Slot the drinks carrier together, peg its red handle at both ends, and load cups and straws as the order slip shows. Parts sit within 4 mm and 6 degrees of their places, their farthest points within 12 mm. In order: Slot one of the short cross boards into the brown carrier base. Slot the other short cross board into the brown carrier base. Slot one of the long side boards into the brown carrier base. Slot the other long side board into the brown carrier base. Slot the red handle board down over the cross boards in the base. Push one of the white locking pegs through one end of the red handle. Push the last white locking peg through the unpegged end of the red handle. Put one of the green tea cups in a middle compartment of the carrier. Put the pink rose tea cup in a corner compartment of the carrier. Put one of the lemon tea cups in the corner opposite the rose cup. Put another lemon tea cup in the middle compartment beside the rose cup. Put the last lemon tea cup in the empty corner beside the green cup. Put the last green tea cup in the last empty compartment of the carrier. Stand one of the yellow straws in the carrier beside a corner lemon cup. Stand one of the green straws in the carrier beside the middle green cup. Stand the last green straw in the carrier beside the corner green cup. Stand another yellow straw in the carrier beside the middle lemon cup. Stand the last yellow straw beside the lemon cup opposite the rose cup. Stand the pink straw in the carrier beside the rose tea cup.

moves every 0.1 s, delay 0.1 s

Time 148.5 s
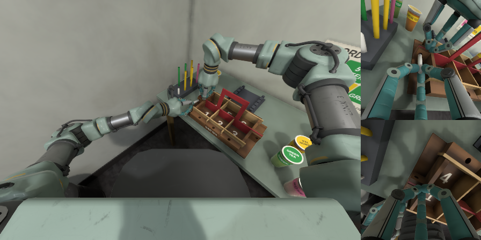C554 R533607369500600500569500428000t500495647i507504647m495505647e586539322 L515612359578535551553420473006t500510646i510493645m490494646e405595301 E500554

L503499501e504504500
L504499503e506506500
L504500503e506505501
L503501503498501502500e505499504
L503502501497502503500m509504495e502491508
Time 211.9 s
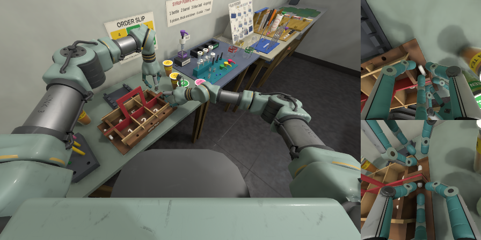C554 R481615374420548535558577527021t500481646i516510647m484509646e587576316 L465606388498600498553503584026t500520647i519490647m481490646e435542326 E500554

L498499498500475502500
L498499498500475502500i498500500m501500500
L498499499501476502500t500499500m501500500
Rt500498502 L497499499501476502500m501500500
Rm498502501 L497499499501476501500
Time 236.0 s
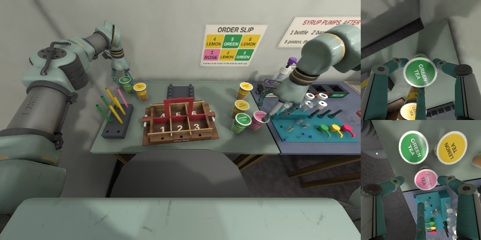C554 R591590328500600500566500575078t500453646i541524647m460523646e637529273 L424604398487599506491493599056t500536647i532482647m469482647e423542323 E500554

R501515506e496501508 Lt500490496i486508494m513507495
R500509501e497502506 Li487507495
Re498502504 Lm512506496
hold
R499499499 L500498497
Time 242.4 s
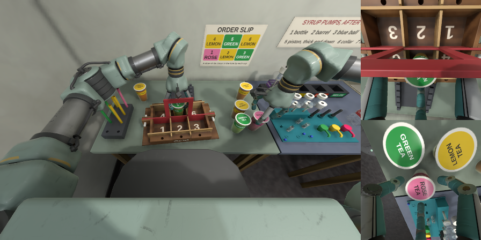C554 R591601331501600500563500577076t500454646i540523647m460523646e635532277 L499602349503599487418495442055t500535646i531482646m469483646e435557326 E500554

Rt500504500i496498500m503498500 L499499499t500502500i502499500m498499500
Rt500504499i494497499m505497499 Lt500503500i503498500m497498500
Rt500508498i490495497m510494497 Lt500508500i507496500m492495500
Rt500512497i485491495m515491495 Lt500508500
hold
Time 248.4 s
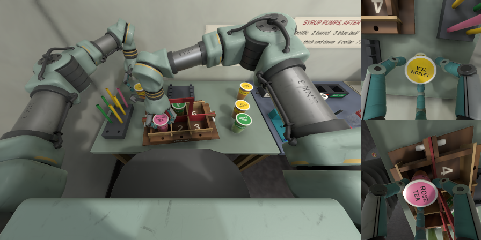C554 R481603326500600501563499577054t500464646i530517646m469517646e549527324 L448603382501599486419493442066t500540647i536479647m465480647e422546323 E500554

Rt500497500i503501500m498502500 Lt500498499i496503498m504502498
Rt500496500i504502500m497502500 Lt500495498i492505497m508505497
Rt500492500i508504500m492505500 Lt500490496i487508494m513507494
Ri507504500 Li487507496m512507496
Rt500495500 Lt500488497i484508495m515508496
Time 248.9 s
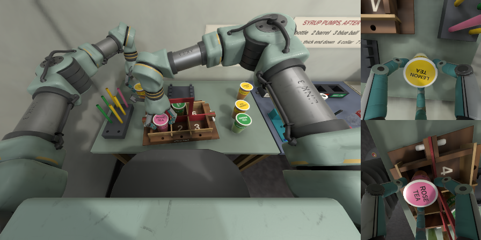C554 R481603326500600501563499577067t500458646i536520646m464521646e549527324 L448604382501599487419493442054t500535646i531483646m470483646e422547323 E500554

Ri502502500 Lm514508496
R501497499 L501497498
R501492499 L501492498m515508495
R501485499t500498500i501501500m499501500 L501484497
R501475499 L502470493
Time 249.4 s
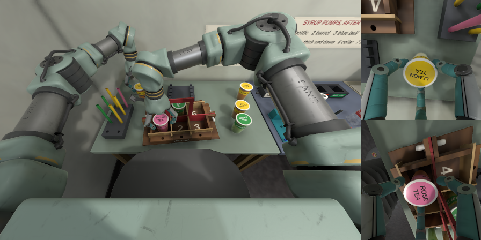C554 R481602326500600501563499577075t500455646i539523646m461523646e549526324 L448604382501599486419493442053t500534646i530482646m470483646e422547323 E500554

R501465498 L503459486
R502454498 L507459471
R505445497501501500500 L510464456e469490489
R511439496501503500500 L517471444
R520438494501505501500 L523474441
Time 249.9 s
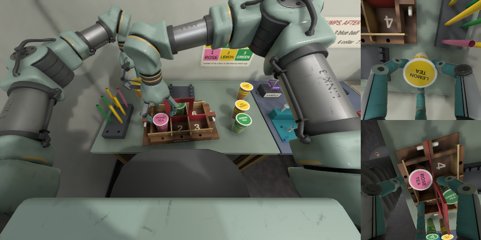C554 R482583325500600501564499577077t500453646i540523646m460523646e552513320 L450589370501599487419493442053t500533646i531482646m470483646e411541319 E500554

R535450491500507501500 L534476444
R550466488500510502500 L543477450
R561486488501512502500 L552479461
R566500491501514502500 L556486470
R567509497501515502500 L551504480499500499500
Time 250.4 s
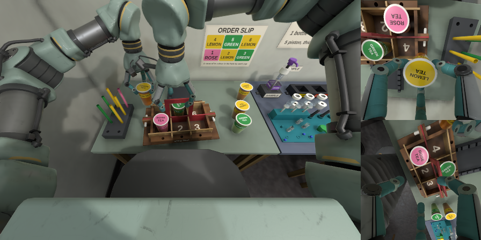C554 R501570322498600503574500567077t500453646i540523646m460523646e573505315 L467581351500599487419493442053t500533646i531482646m470483646e411540319 E500554

R567513504501516502500 L541525486
R566514510501516502500 L526542491
R565514515501516502500 L515547495
R564513519501515502500 L506540497
R563513523501515502500 L502528498
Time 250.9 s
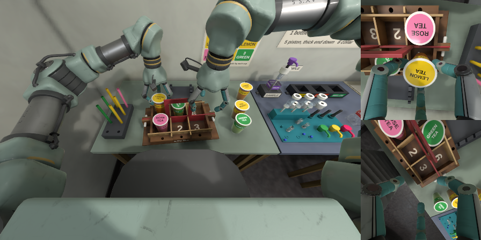C554 R526575325495600505587502550077t500453646i540523646m460523646e595510309 L478594347501599486419493442053t500533646i531482646m470482646e417549322 E500554

R562512525501515502500 L500514499
R561512527502516502500
R561512527502516502500
R561513528502515502500
R561513528501515502500
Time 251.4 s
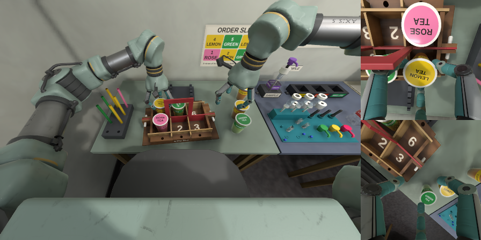C554 R552581337493599508595505530077t500453646i540523646m460523646e616519298 L479600347501599486419493442053t500533646i531482646m470483646e417555322 E500554

R559515527501515502500
R550521523502513501500
R539528517502510501500
R523528510
R511523504
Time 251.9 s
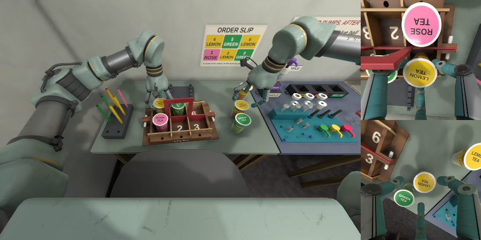C554 R575591348491599511599507511077t500453646i540523646m460523646e627529289 L479600347501599486419493442053t500533646i531482646m470483646e417555322 E500554

R502513501
hold
hold
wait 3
R498498498 L499498499
R497498498 L498498499m516508495
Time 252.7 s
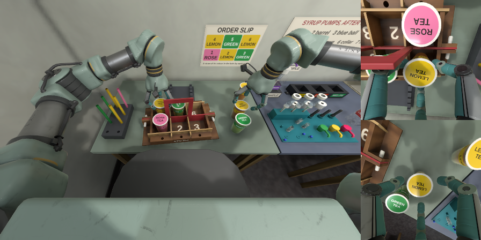C554 R575595348492599511599507510077t500453646i540523646m460523646e628530289 L479600347501599486419493442053t500533646i531482646m470483646e417555322 E500554

hold
hold
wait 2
R499503499500501500500 L499499499501500500500
R499509499 L498500498502500499500t500491498i486508496m515507495
R499518499 L498503498504500498500t500493499i488507497m513506496
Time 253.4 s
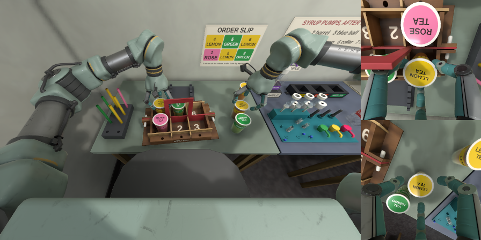C554 R575595348492599511599507510077t500453646i540523646m460523646e628531289 L478600347501599486419493442053t500533646i531482646m470482646e417555322 E500554

R499523499t500504500i496498500m503498500 L498504497505500497500t500494499i489506498m511505497
R499522499t500512500i490494500m510494500 L498505498t500495499i490505498m509505497
R499516499i490494500 L498505499t500497499i493503498m506503498
Rt500511500i490494500m510494500 L499503499t500499499i498501499m502501499
R500503499t500501500i498499500m501499500 Lt500501500i501500500m500499500
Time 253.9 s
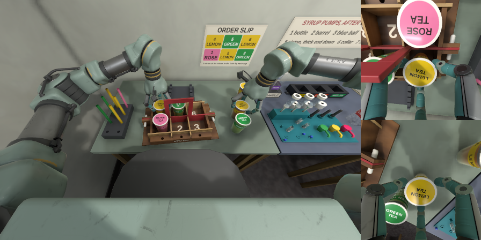C554 R575604348492599511599507510061t500462646i533519646m467520646e628535290 L478603347504600491418498442054t500534646i531481647m470482646e414558320 E500554

R500500499t500503499i494497498m505497498 Lt500502500i502499500m499499500
Rt500508497i488494496m511494496 Lt500503500i503499500m498499500
Rt500510497i488493496m512493496 Lt500505500i504498500m497498500
Rt500513497i485492495m514492496 Lt500510501i507496500m492496500
Li506497500m493497500
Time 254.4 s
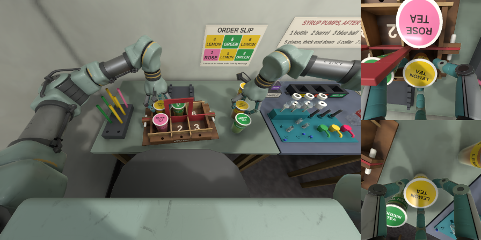C554 R575605348492599511599507510054t500465646i530517646m470517645e628535290 L478603347504600491418498442061t500537646i534480647m467480646e414559320 E500554

hold
Rt500510498m514492496
Ri486491495
hold
hold
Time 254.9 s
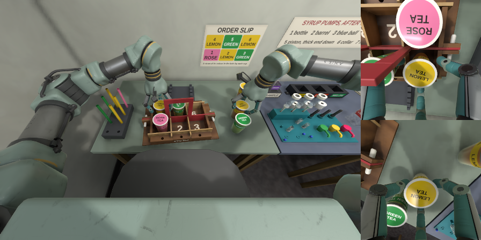C554 R575605348492599511599507510053t500465646i530517646m470517646e628535290 L478603347504600491418498442075t500545647i540477647m461477646e414559320 E500554

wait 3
R499498499
R499492499
R499484499 L499497499
R498468499 L499492499
R496452498500501500500 L499484499
R493438495500502500500 L499474498
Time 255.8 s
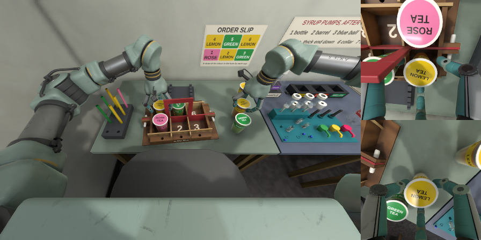C554 R575597348492599511599507509053t500466646i530517646m470517646e627532289 L478601347504600491418498442075t500545647i540477647m461477646e414557320 E500554

R488432492500503500500 L499466498t500495500i496502500m503502500
R479432487500504500500t500511497m515493495 L499462498500501500500t500488500i490506500m510506500
R471437482500506499500 L498462499t500488500i490506500
R460447476500508499500 L496464499500503500500t500487500i489506500m510506500
R452459471500510500500 L493466499500506500500t500487500i489506500m510506500
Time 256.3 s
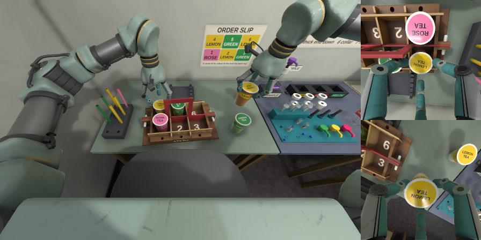C554 R566571343493599512600507503053t500466646i530517646m470518646e623518290 L477587347504600491418498443053t500533647i530483647m470482646e415547321 E500554

R444474466500512500500 L489470498501510500500t500487500i489506500m510506500
R441487464500513500500e470482521 L485475498501515499500t500494500i490506500m510506500
R438497464500513500500 L481483498501519499500t500495500i495503500m504503500
R437502466499513500500 L478489498501522499500i496503500m504503500
R434504471499513501500 L477493498502524500500t500495498i497502498m503502498
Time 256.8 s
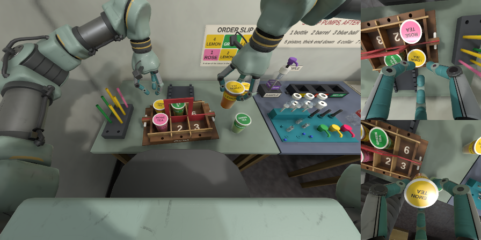C554 R545565330495599513599506487053t500466646i530517646m470518646e614511296 L473578347503600492409499459028t500521647i519489647m480489647e412539320 E500554

R433506477499514500500 L476495498502525500500t500492497i491505496m508505497
R431506487500514501500 L476495498502525500500t500500499i499500500m502501500
R432508496500513500500 L476495498501525499500t500502501
R436516505501512501500 L476495498501524499500
R443527510500510500500 L477495498501525499500t500502501i502499501
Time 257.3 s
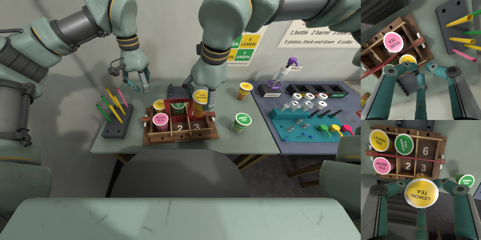C554 R514569324498599513594506466053t500466646i530517646m470518646e585508313 L462576346501600493400501497021t500519646i516490646m484491646e403533315 E500554

R457543510500508501500 L477495498502524500500
R471554508500505501500 L478495498502525500500
R485559504 L478495498502525500500
R493556502501501500500 L479494497502525500500
R499544500 L478494497501525499500
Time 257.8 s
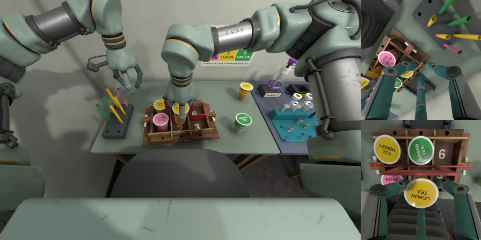C554 R502589328499599513591506459053t500466646i530517646m470518646e572519321 L453575346500600496404501530022t500519647i517490647m484491646e398530310 E500554

R500530499 L478494497501524499500
R501515498 L477495498501524499500
L478495498502524500500
L478495498502525500500
L478495497502525500500
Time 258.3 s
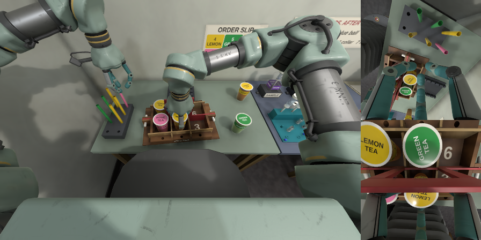C554 R501600328499599514591506459053t500466646i530517646m470518646e570527323 L443573346500600498421501561022t500519647i517490647m484491646e391528304 E500554

L478495497502524500500
L479498498501523500500
L483507498501519500500
L488516498501514500500
L493522498501508500500
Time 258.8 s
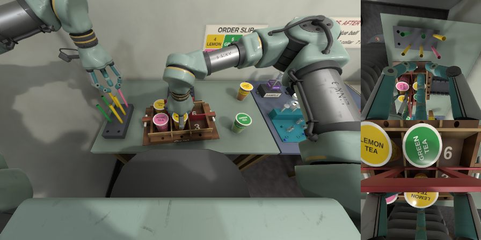C554 R501599328499599514591506459053t500466646i530517646m470518646e571527324 L435573346500600500445500583022t500519647i517490647m484491646e385526299 E500554

L497520499500504500500
L500513499
hold
hold
Ri485492496
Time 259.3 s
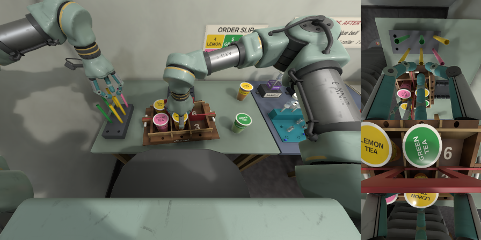C554 R501599328499599514591506459053t500466646i530517646m470518646e571527323 L433580345500600500449500586022t500519647i517490647m484491646e383530297 E500554

hold
hold
hold
R502498499
L502498499
hold
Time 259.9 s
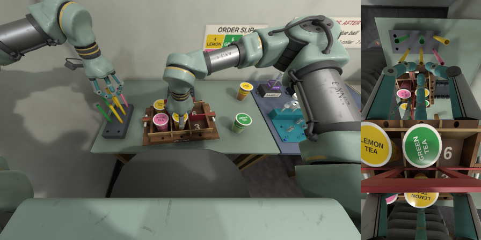C554 R501599328499599514591506459053t500466646i530518647m470518646e571527323 L433580345500600500449500586022t500519647i517490647m484491646e383530297 E500554

hold
R501498499
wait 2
R501501500499500499500
R500505500499500498500t500509498i486492496m514493496
R500507500t500507498i488494496m512494496
R500507499499500498500t500505499i492495498m508496498
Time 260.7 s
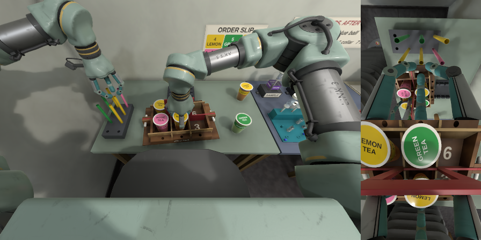C554 R502601328501599513591505459053t500466646i530518647m470518646e570528324 L433580345500600500449500586022t500519647i517490647m484491646e383530298 E500554

R501504499t500502499i497498499m503498499
Rt500499500i501500500m499500500
Rt500498500i502501500m498501500
Rt500497500i502502500m497502500
Rt500496500i503502500m496502500
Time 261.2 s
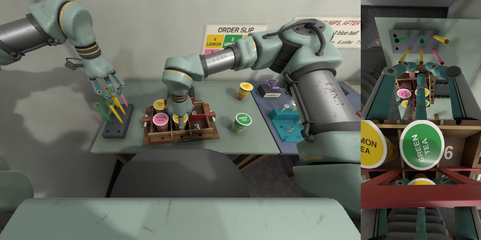C554 R502602328502599512591503459058t500464646i532519647m468519646e569529324 L433580345500600500449500586022t500519647i517490647m484491646e383530298 E500554

Rt500491500i508504500m493504500
hold
Rm495502500
hold
hold
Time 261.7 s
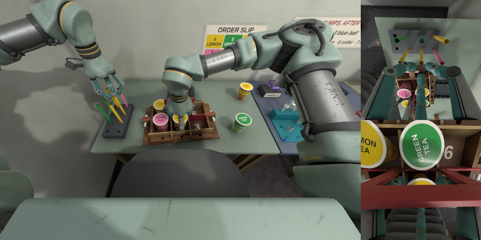C554 R502603328502599512591503459075t500455646i540523647m461523646e569529324 L433580345500600500449500586022t500519647i517490647m484491646e383530298 E500554

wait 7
R501498499
R501492499
R501485499t500498501i501501500m499501501
R500474499
R502466498t500499500m499501500
R509459497
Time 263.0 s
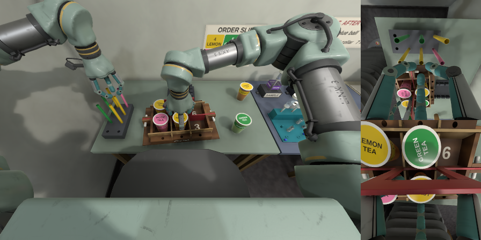C554 R502596328502599512591503459078t500453647i541523647m460524647e569524323 L433580345500600500449500586022t500519647i517490647m484491646e383530298 E500554

R519458495
R537469491499500500500
R553481489
R566494489498500501500
R570498492498500501500
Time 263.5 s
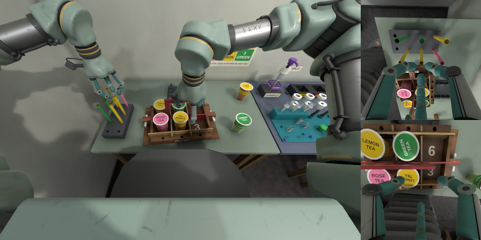C554 R514585326502599512591503459078t500453646i541524647m460524647e580517318 L434580345500600500449500586022t500519647i517490647m484491646e383530298 E500554

R570500498497500500500
R569500506
R567500516497500500500
R565500526
R560500535498500500500
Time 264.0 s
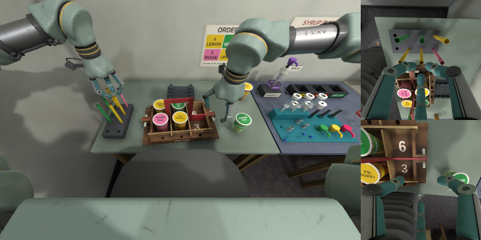C554 R542585328501600508591503459078t500453646i541524647m460524647e607519306 L433580346500600500449500586022t500519647i517490647m484491646e382530298 E500554

R555500542498500500500
R550500548498500499500
R546500552498500499500
R544500555498500499500
R542500555
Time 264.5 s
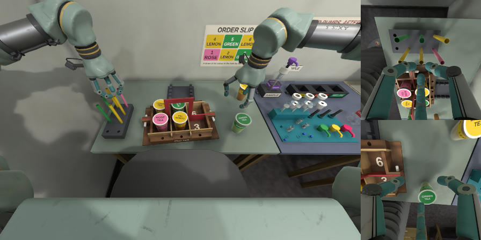C554 R566585349500600504591501459078t500453646i541524647m460524647e617522298 L433580346500600500449500586022t500519647i517490647m484491646e382530298 E500554

R542500555499500500500
R542500555499500500500
R542500556499500500500
R541502554499500500500
R535510546499500500500
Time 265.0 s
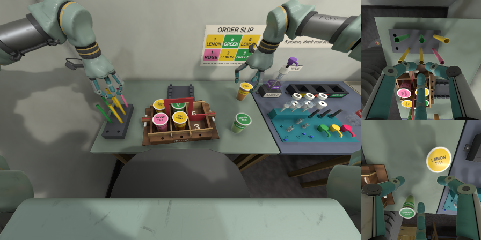C554 R584586373500600501591501458078t500453646i541524647m460524647e609524306 L433580345500600500449500586022t500519647i517490647m484491646e382530298 E500554

R528519536
R517524522500500499500
R508522510
R502513502
hold
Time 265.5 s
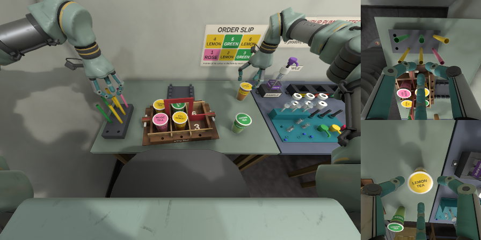C554 R592594382500600500591500458078t500453646i541524647m460524647e602531312 L433580345500600500449500586022t500519647i517490647m484491646e382530297 E500554

hold
hold
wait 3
R499499498
hold
hold
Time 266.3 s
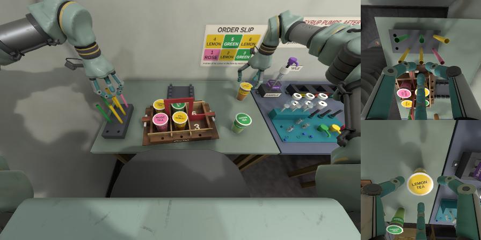C554 R591595383500600500591500458078t500453646i541524647m460524647e602531312 L433580345500600500449500586022t500519647i517490647m484491646e382530298 E500554

hold
R500503498
R499508498
R499517498
R499522498t500504500i496498500m503498500
R500522498t500512500i490494500m510494500
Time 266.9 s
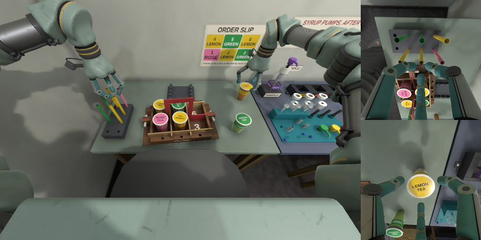C554 R591600382500600500591500458077t500454646i540523647m460524647e603533313 L433580345500600500449500586022t500519647i517490647m484491646e382530298 E500554

R500516498i490494500m510494500
R500508498t500511500i490494500m510494500
R500503498t500501499i497498499m503498499
Rt500504499i494496498m506497498
Rt500509497i488493495m511493496
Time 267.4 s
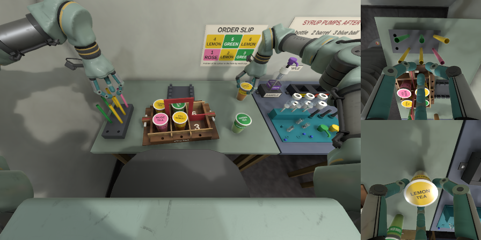C554 R591604382500600500591500458056t500464646i531518647m469518646e603536313 L433580345500600500449500586022t500519647i517490647m484491646e382530298 E500554

Rt500511497i487493495m512493496
Rt500513497i485492495m514492496
hold
R500497498
R500492498m513491496
R498484498
R492470498
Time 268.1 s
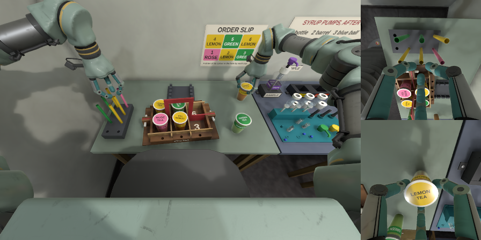C554 R591603382500600500591500458053t500466646i529518646m470518646e603535312 L433580345500600500449500586022t500519647i517490647m484491646e382530297 E500554

R483460497
R465459493
R448467491
R435476489 L500499499
R431482488i487490496m514491495
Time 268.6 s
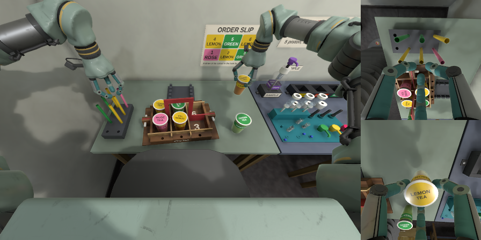C554 R579590381500600500591500458053t500466646i529518646m470518646e601528312 L433580345500600500449500586022t500519647i517490647m484491646e382530298 E500554

R431484487
R431483485
R432483482
R432483478
R435484472
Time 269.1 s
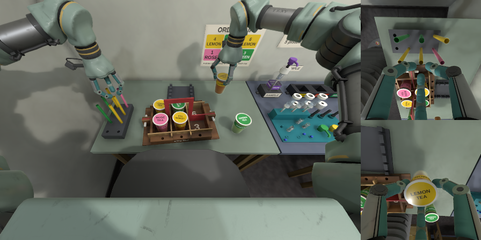C554 R550584375501600500591499458053t500466646i530517646m470518646e591522316 L433580345500600500449500586022t500519647i517490647m484491646e382530297 E500554

R438483466
R446485458
R453490452
R464507454
R472526460
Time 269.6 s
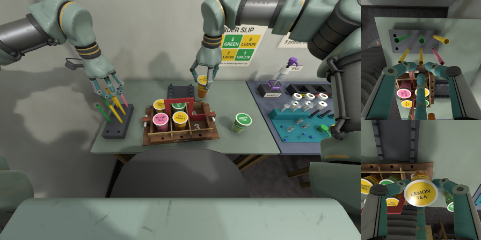C554 R526579360501600500591499458053t500466646i530517646m470518646e583517317 L434580345500600500449500586022t500519647i517490647m484491646e383530298 E500554

R483544473
R491550484
R497543493
R500531497
R501515498
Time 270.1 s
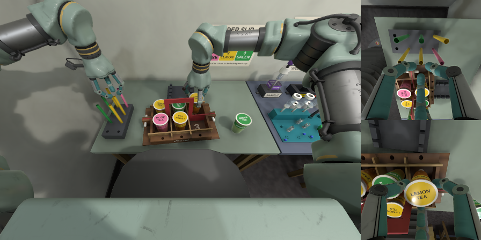C554 R520596351501600500591499458053t500466646i530517646m470518646e583526320 L433580345500600500449500586022t500519647i517490647m484491646e383530298 E500554

hold
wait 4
R501498499
R502498499
hold
hold
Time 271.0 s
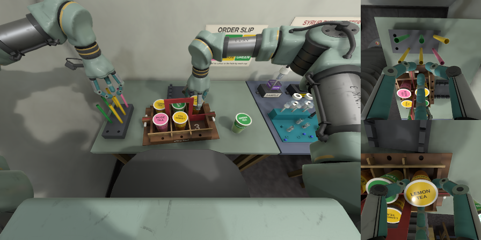C554 R520599351500600500591500458053t500466646i530517646m470518646e583529321 L433580345500600500449500586022t500519647i517490647m484491646e383530298 E500554

R501498499
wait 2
R500502499
R500505499500500499500t500511497i487491496m512491496
R500507499t500509497i489492496m510492496
R500507499t500506498i492494498m507494498
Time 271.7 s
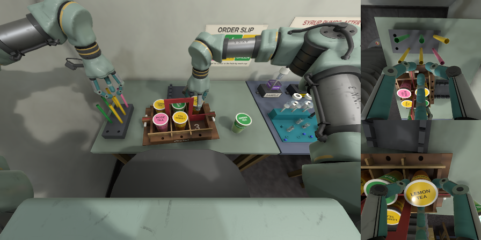C554 R520601351501600500591499458053t500466646i530517646m470518646e583529321 L433580345500600500449500586022t500519647i517490647m484491646e383530298 E500554

Rt500502499i497498499m503498499
Rt500499500i501500500m500501500
R501499499t500498500i502501500m498501500
Rt500497500i503502500m497502500
Rt500496500i503502500m496502500
Rt500491500i508505500m492504500
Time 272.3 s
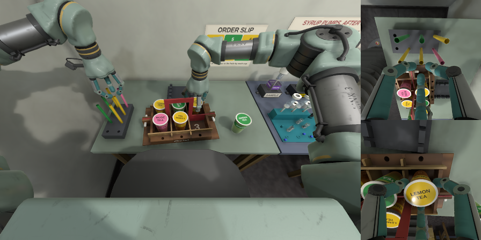C554 R520602351501600500591499458058t500463646i532518647m468519646e582531321 L433580345500600500449500586022t500519647i517490647m484491646e383530298 E500554

hold
Ri505503500
hold
hold
hold
hold
